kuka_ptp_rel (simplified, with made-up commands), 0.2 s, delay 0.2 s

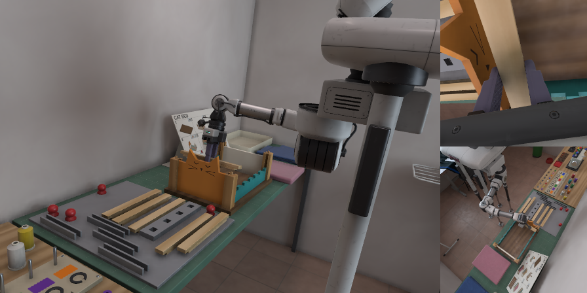R joints 81 88 -85 98 -80 92 17, 682 -240 925, 0 20 -98, 0 -98 -20, 29. Torso joints 639. Base. Camera 100 805 1318, 44 -85 -27, -87 -48 10

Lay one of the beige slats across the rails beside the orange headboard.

PTP_REL {A1 0.02, A2 -0.66, A3 -1.05, A4 -0.04, A5 -0.95, A6 -0.82, A7 -0.19}
GRIP(0.3)
